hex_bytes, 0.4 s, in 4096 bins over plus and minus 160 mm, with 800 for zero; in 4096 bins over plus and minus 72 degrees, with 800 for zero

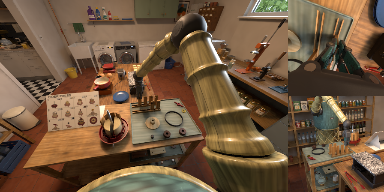R -44 606 707, 0 100 1, -15 -1 99, 8. Base. Head -8 40. Camera 742, 0 64 77, 100 0 0

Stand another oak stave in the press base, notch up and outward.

82A7D25B28028027C7FEF800800800800800
